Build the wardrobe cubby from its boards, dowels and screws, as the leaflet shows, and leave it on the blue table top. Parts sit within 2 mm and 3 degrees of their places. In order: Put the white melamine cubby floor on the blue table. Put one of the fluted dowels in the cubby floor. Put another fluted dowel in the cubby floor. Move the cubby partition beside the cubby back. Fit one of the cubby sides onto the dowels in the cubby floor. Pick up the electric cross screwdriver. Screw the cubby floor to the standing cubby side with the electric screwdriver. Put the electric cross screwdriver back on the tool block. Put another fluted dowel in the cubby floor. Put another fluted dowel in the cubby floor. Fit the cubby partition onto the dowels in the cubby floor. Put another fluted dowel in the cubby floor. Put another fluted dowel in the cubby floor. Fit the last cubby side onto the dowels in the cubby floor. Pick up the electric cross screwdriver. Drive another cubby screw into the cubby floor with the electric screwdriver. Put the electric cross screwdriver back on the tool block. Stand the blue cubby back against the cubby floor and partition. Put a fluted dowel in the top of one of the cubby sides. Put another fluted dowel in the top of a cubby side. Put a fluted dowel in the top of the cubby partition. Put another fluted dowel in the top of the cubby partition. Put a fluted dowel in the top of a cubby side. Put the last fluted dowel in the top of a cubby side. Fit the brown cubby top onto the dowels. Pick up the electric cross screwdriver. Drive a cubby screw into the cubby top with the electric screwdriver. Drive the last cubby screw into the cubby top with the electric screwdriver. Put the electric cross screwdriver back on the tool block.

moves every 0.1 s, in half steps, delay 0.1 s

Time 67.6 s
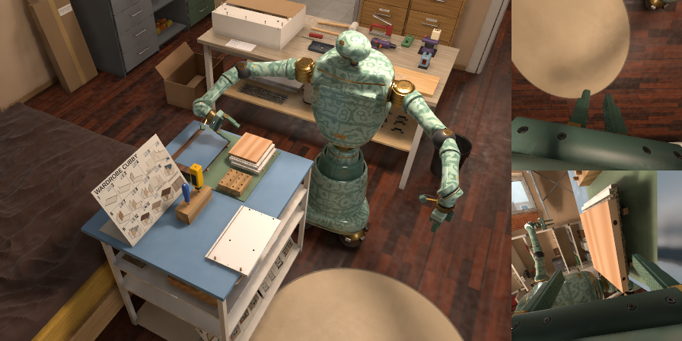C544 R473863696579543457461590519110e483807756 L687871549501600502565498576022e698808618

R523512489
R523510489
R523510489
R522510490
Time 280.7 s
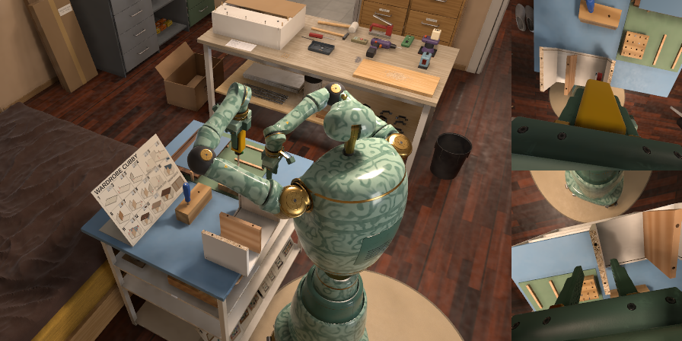C544 R516824579498600500455499410044e575750617 L483778576498600501548500588042e458740510

Re501494498 L500502500
hold
R502498501500500500500
R503500499
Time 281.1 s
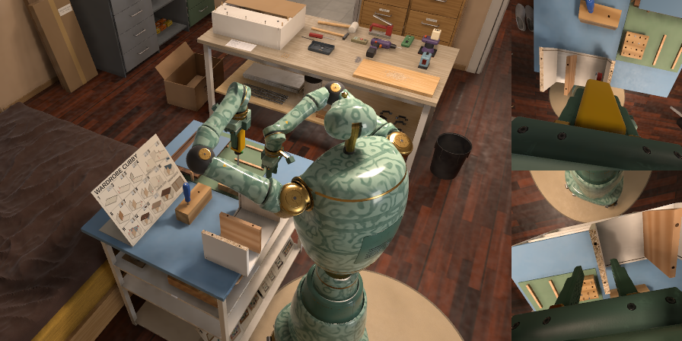C544 R516825579498600500456499410044e575750617 L482779576498600501548500588042e457741511

B499501500
B496504503
B492508506
B487513509
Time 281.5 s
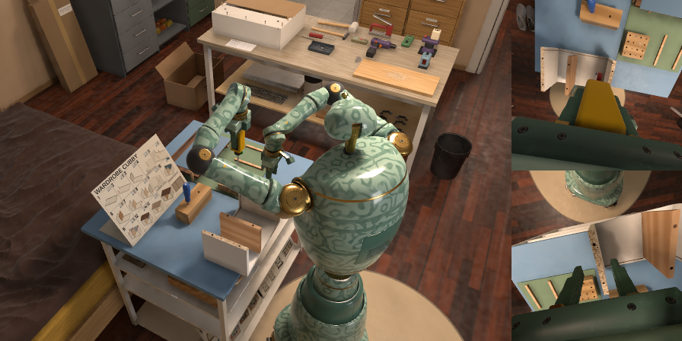C544 R515825578498600499456498410044e575750616 L482779575498600501547500588042e457741509

B482517512
B479520514
B476523517
B473525519
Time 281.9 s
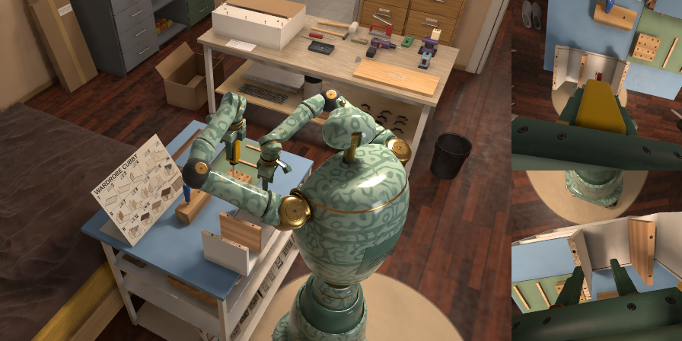C544 R510825561498600499460499408044e567750601 L477779556498600501543500590042e455741489

B470527520
B468530522
B467531523
B467531523
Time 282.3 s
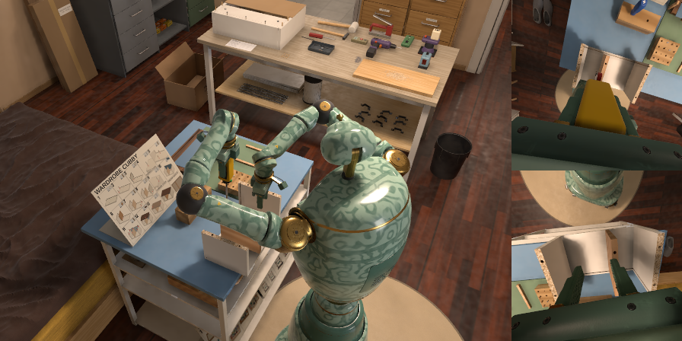C544 R505825540498600499466499406044e561750586 L473779533498600501538500593042e455741469

B467531523
B467530522
B469529521
B471527520
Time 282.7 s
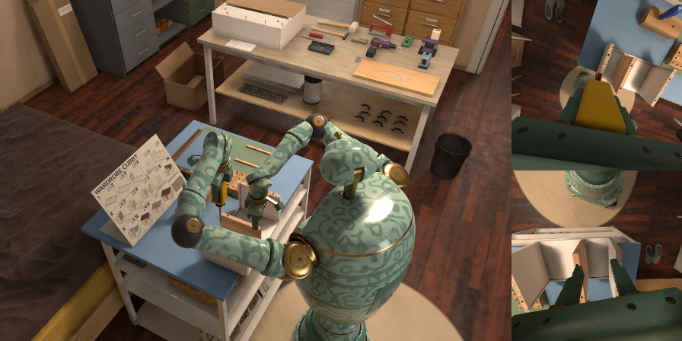C544 R501824511498600499473499404044e552750560 L468779502498600501530500595042e456741433

B474525519
B477522516
B480519513
B484515511
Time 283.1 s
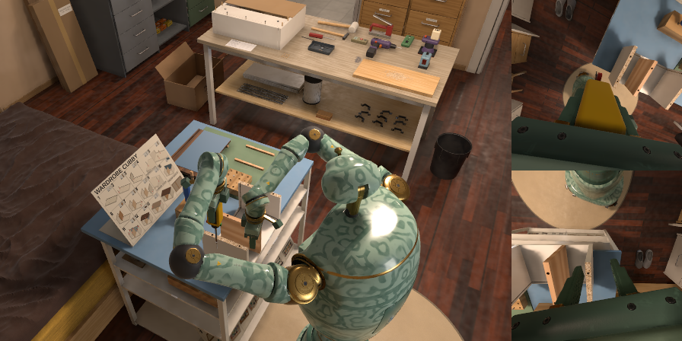C544 R499825495498600499478499403044e548750547 L467779484498600501526500597042e457741417

B489511508
B493506505
hold
hold
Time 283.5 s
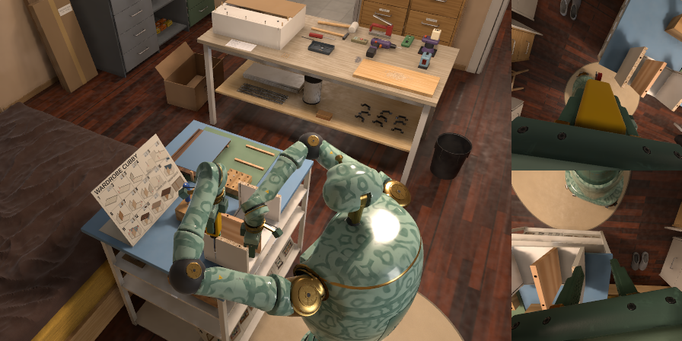C544 R498825487498600499480499402044e546750539 L467779475498600501524500597042e459741406

hold
hold
hold
hold
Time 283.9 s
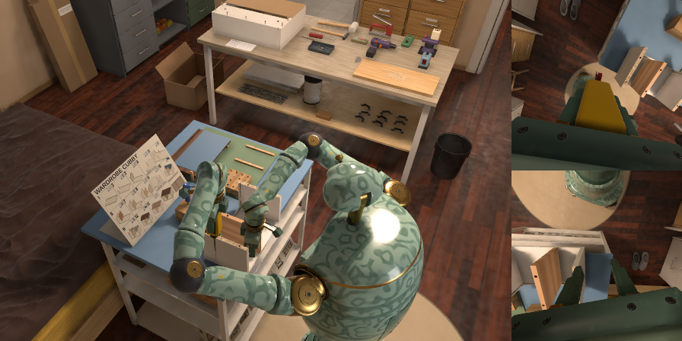C544 R498825487498600499480499402044e546750539 L467779476498600501524500597042e459741406

hold
R545536503475510493500
R588568506448520484500
R601578510438524482500
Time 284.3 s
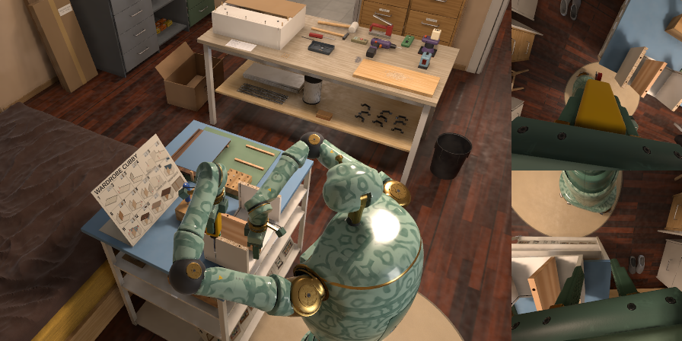C544 R505830487501599486474487404044e548754544 L466779475498600501524500597042e459741406

R598576508438526482500
R588570506441532484500
R576566507446538483500
R567564514449540483500
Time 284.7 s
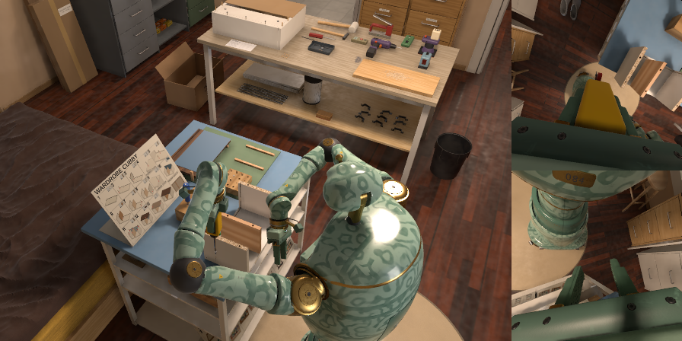C544 R526847490503579439448449432044e576787571 L467779476498600501524500597042e459741406

R560560517452542484500
R551558519457548482500
R541556521465552481500
R532558526472554489500
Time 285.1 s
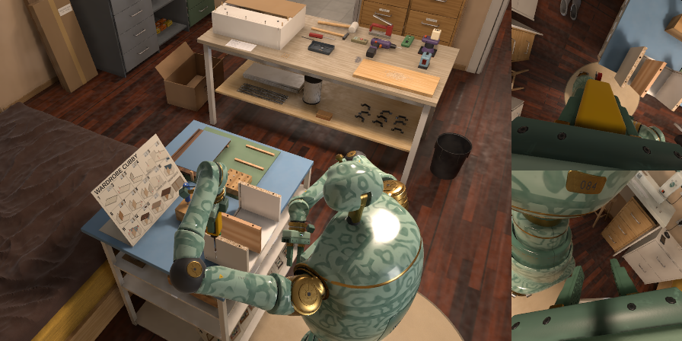C544 R536858494488558419426441469044e597802574 L467779476498600501524500597042e459741406

R523560531481556502500
R514558535500552520500
R505552537515550534500
R494548541526550539500
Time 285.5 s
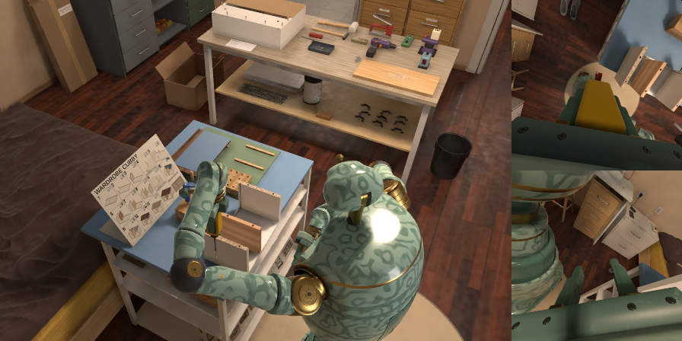C544 R540871501452549427425434505044e622811570 L467779476498600500524500597042e459741406

R489546543531548539500
R482540547531548537500
R476538551530550534500
R471538553523556526500e499546469
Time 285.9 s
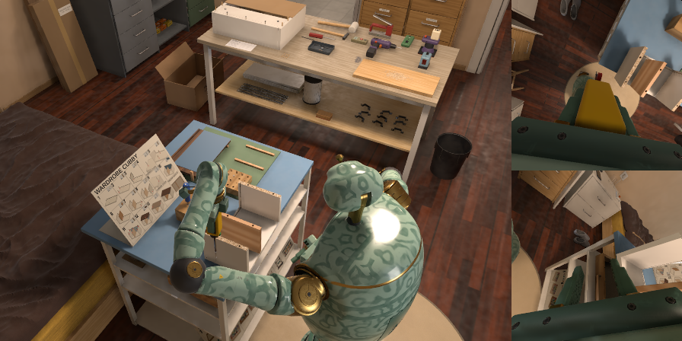C544 R537881513415542468452413511044e632818564 L467779476498600500524500597042e459741406

R465534552514562522500
R458530553513564524500
R454526551515562525500
R455518545519552526500
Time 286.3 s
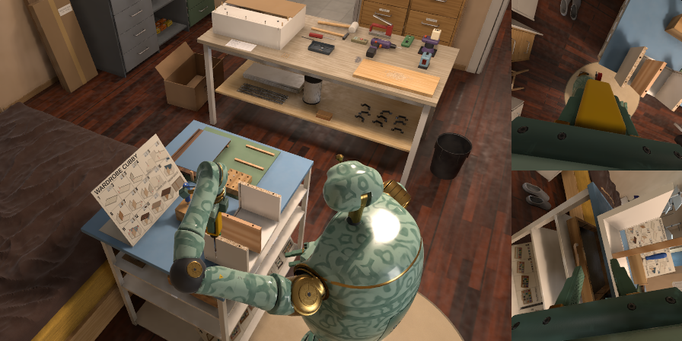C544 R530888524405530509472406518044e630829555 L467779476498600500524500597042e459741406

R455512539525540527500
R453508535527532528500
R455506530526526525500
R471504515517516517500
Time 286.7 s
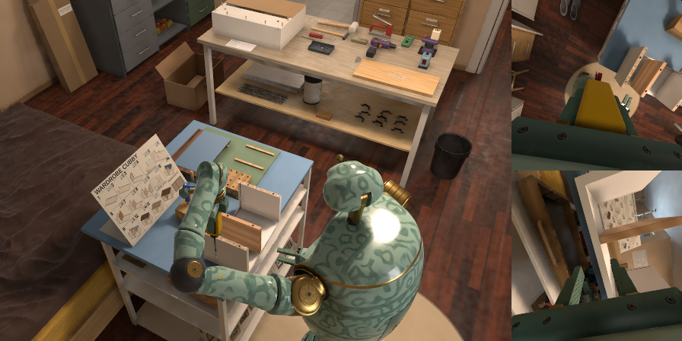C544 R521891533409507540494400506044e623842540 L467779476498600500524500597042e459741406

hold
hold
hold
hold
hold
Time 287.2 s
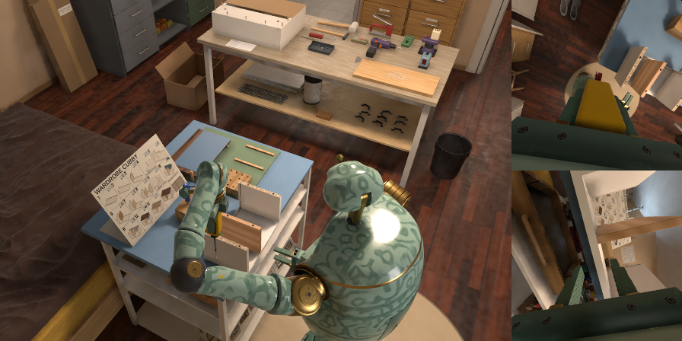C544 R519891534410501545499400501044e618846535 L467779476498600500524500597042e459741406

R498500499
R496500498
hold
hold
R501502498
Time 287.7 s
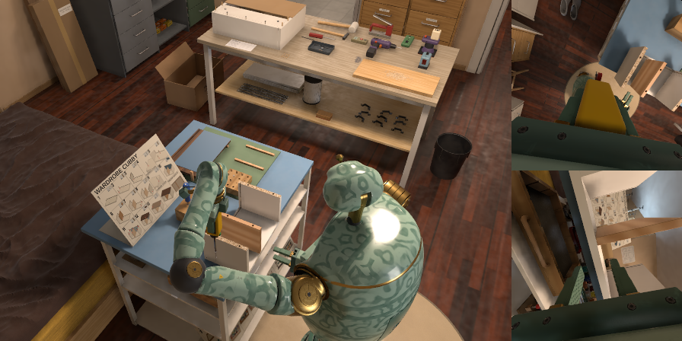C544 R518890534410501544499400501044e618846535 L467779476498600500524500597042e459741406

hold
Re493494514
Re478488527
Re470484532
Re467482533
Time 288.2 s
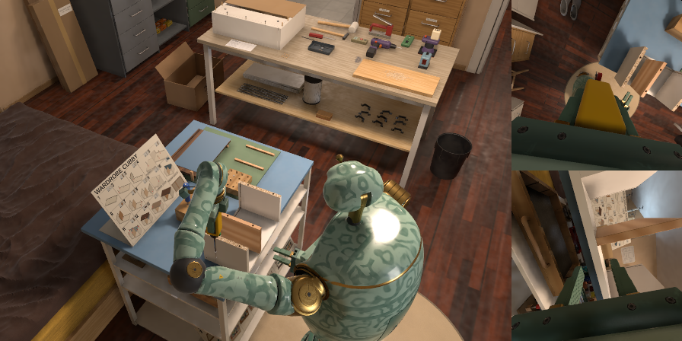C544 R518890534410501544499400501044e615845538 L467779476498600500524500597042e459741406

Re466482530
Re465482528
R500502500e469484523
Re485490513
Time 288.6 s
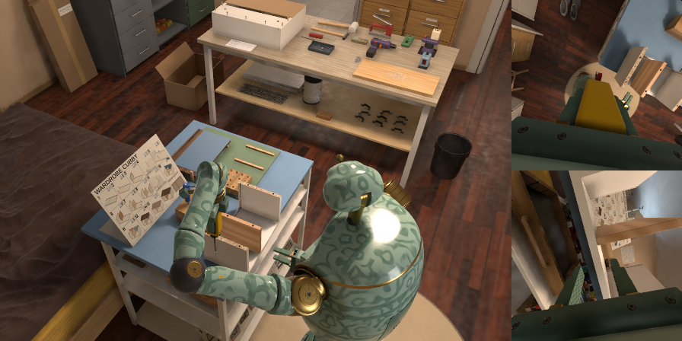C544 R518890534410501544499400501044e607841544 L467779476498600500524500597042e459741406

R500502500
hold
hold
R496504503
R477504516
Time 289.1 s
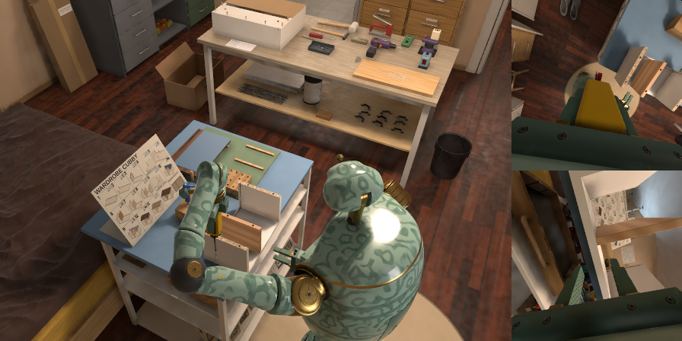C544 R518890534410501545499400501044e605841545 L467779476498600500524500597042e459741406

R456506528
R453506529499502502500
R460504523
R470504517500500500500
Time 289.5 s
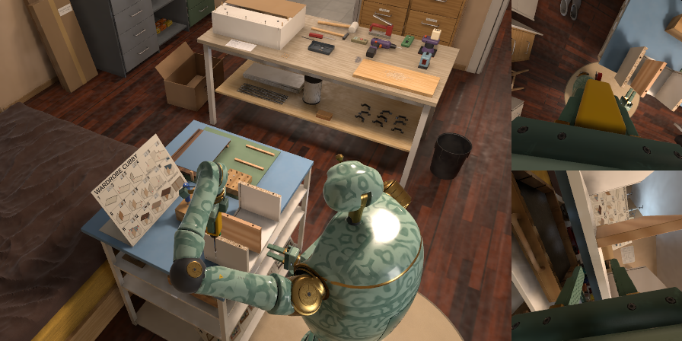C544 R511891539411500545500400501044e600840544 L467779476498600500524500597042e459741406

R476502513
R478502510
R481504509
R489504506
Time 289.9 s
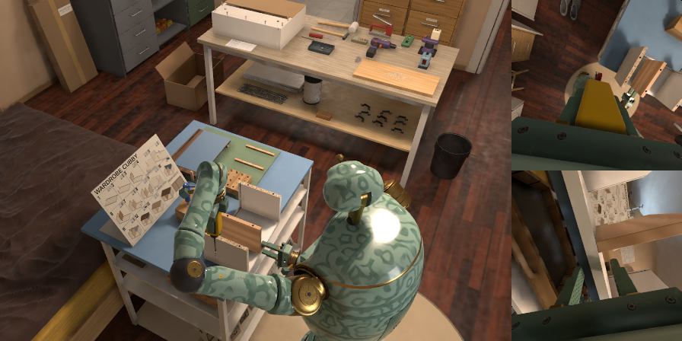C544 R505891543411500545500400501044e596840544 L467779476498600500524500597042e459741406

hold
hold
R501502498500500500460
R500502500500500500460
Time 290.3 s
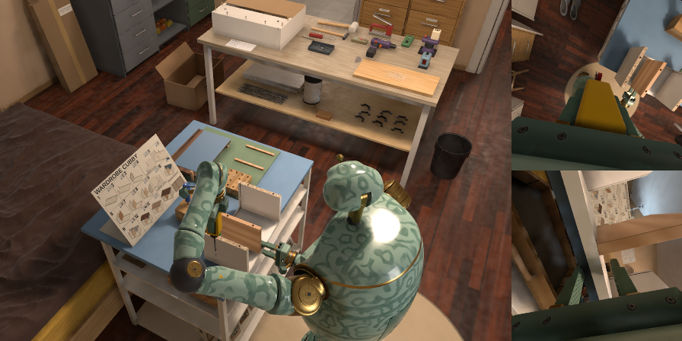C544 R503891543411500545500400501044e595840543 L467779476498600500524500597042e459741406

R500502500500500500465
hold
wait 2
R505506498
R509506495
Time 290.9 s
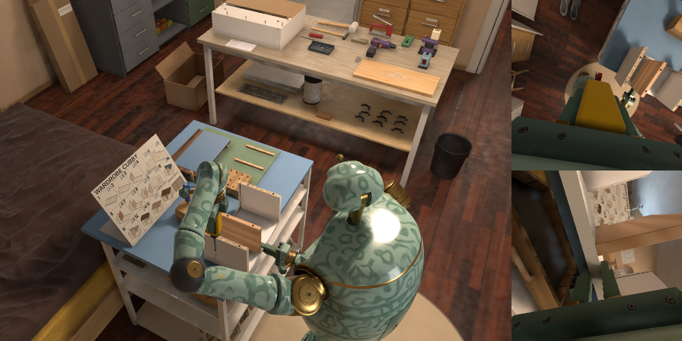C544 R503891543411500545500400501016e595840544 L467779476498600500524500597042e459741406

R514506493
R517508492
R514508493
R514508493500500500511
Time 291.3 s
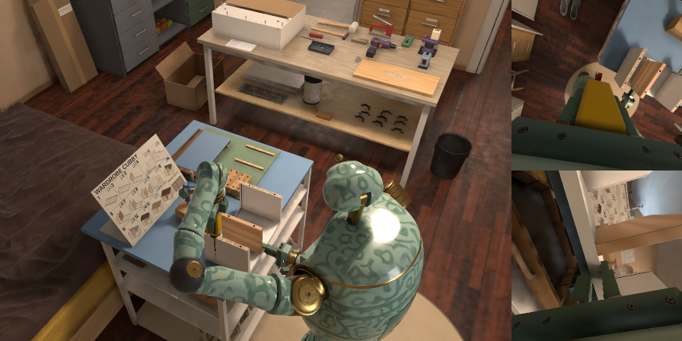C544 R505891542411500545500400501016e596840544 L467779476498600500524500597042e459741406

hold
R505504498500500500500
hold
hold
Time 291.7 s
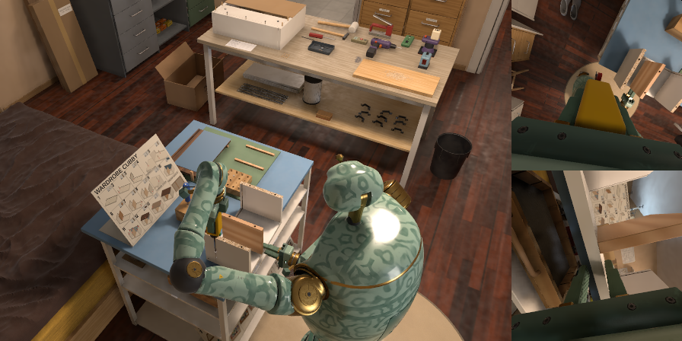C544 R507892542411501545500400501027e597840544 L467779476498600500524500597042e459741406

R495502502
R489502504
R489502504
R489502504
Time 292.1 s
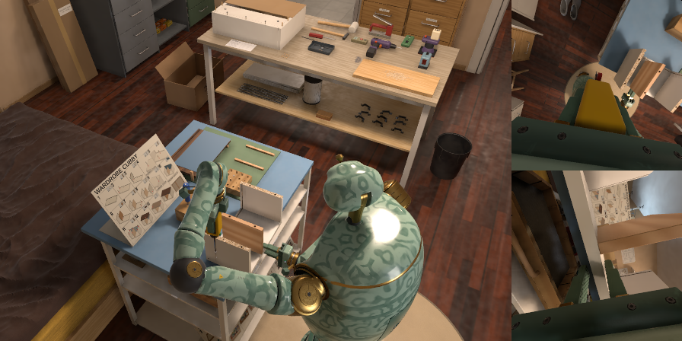C544 R505892542411501545500400501027e596840543 L467779476498600500524500597042e459741406

R494502504
hold
hold
R500502500500500500473
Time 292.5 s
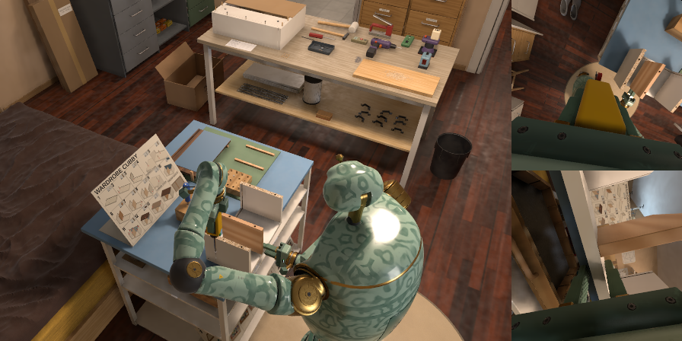C544 R504892543411501545500400501027e595840543 L467779476498600500524500597042e459741406

hold
hold
hold
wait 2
R506508496
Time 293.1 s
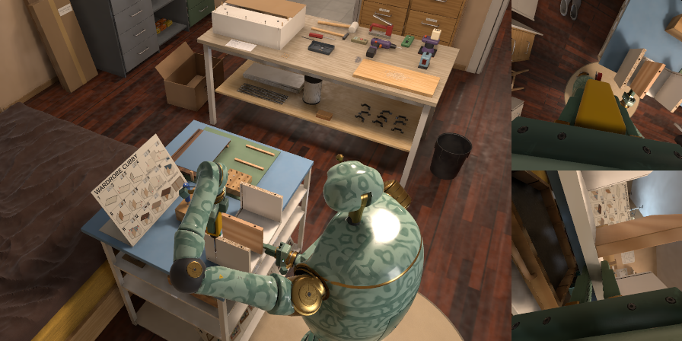C544 R504891543411500545500400500016e595840544 L467779476498600500524500597042e459741406

R511506496
R511506494
hold
hold
